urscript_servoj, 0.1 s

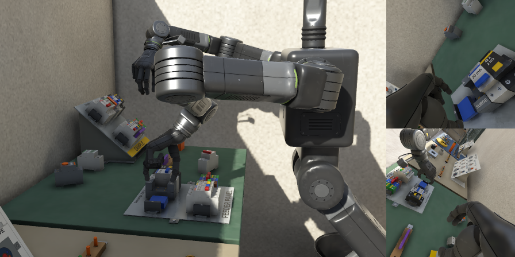R joints 107 43 -91 79 124 -74 -44, 521 -165 284, 0 0 -100, 18 98 0, 52, tips 15 13 124, 24 80 126, 6 80 125, -10 40 66, -21 39 60. L joints 101 34 -116 129 47 -89 95, 405 154 88, 0 30 -95, -100 1 0, 37, tips 15 -10 124, 16 -83 126, 6 -43 74, -10 -41 66, -21 -39 59. Torso joints 295. Base. Camera 160 1099 458, 16 -96 -23, -99 -16 1
servoj([1.8668, 0.7496, -1.5886, 1.3769, 2.1718, -1.2840, -0.7752]) # right
rq_move(117) # right
set_thumb([0.015, 0.013, 0.124]) # right
set_index([0.024, 0.080, 0.126]) # right
set_middle([0.006, 0.080, 0.125]) # right
set_ring([-0.010, 0.040, 0.066]) # right
set_little([-0.021, 0.039, 0.060]) # right
servoj([1.7642, 0.5970, -2.0259, 2.2470, 0.8159, -1.5617, 1.6549]) # left
rq_move(156) # left
set_thumb([0.015, -0.010, 0.124]) # left
set_index([0.016, -0.083, 0.126]) # left
set_middle([0.006, -0.043, 0.074]) # left
set_ring([-0.010, -0.041, 0.066]) # left
set_little([-0.021, -0.039, 0.059]) # left
set_torso([0.295])
set_base([0.000, 0.000, 0.0000])

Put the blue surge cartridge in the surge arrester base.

servoj([1.6903, 0.5312, -2.0789, 2.1950, 0.7404, -1.6034, 1.6807]) # left
rq_move(157) # left
set_thumb([0.014, -0.011, 0.124]) # left
set_index([0.016, -0.082, 0.126]) # left
set_little([-0.022, -0.039, 0.058]) # left
